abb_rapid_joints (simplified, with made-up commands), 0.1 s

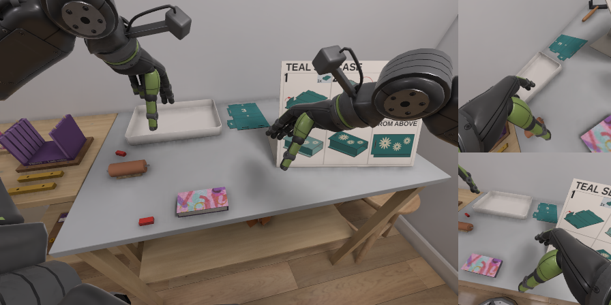R joints 99 32 -75 109 88 -66 69, 427 40 952, -24 43 -87, 92 39 -6, 96, tips 15 -12 123, 21 106 124, 4 106 125, -13 107 122, -28 104 102. L joints 126 67 -84 121 87 -106 70, 390 302 1008, -1 0 -100, -93 -36 1, 96, tips 15 12 123, 24 -105 124, 6 -106 125, -10 -40 66, -21 -39 60. Torso joints 230. Base. Head 21 41. Camera 100 31 1207, 70 26 -66, 35 -94 0
T_ROB_R: MoveAbsJ [99.1,32.0,-75.1,109.2,87.9,-65.8,69.4], v10, fine, tool0;
T_ROB_R: g_MoveTo 96.0;
T_ROB_R: Set_thumb [15.0,-12.0,123.1];
T_ROB_R: Set_index [21.1,105.7,124.2];
T_ROB_R: Set_middle [3.9,106.3,125.3];
T_ROB_R: Set_ring [-12.5,106.7,121.6];
T_ROB_R: Set_little [-28.2,104.4,102.2];
T_ROB_L: MoveAbsJ [125.7,66.8,-83.6,121.3,86.5,-106.4,70.2], v10, fine, tool0;
T_ROB_L: g_MoveTo 96.0;
T_ROB_L: Set_thumb [15.1,12.3,123.0];
T_ROB_L: Set_index [23.9,-105.4,124.3];
T_ROB_L: Set_middle [5.9,-106.2,125.3];
T_ROB_L: Set_ring [-10.2,-39.6,66.0];
T_ROB_L: Set_little [-21.4,-39.2,59.7];
Set_torso [230.0];
Set_base [0.0,0.0,0.0];
Set_head [20.7,41.3];

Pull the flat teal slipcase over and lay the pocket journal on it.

T_ROB_R: MoveAbsJ [104.6,23.5,-80.8,110.2,84.5,-65.0,76.4], v400, fine, tool0;
T_ROB_L: MoveAbsJ [125.6,66.9,-83.6,121.5,86.5,-106.3,70.3], v10, fine, tool0;
T_ROB_L: Set_thumb [15.0,12.0,123.1];
T_ROB_L: Set_index [23.6,-105.5,124.3];
T_ROB_L: Set_middle [5.5,-106.2,125.3];
T_ROB_L: Set_ring [-10.2,-39.7,65.8];
T_ROB_L: Set_little [-21.1,-39.3,59.6];
Set_torso [230.8];
Set_head [20.5,41.3];
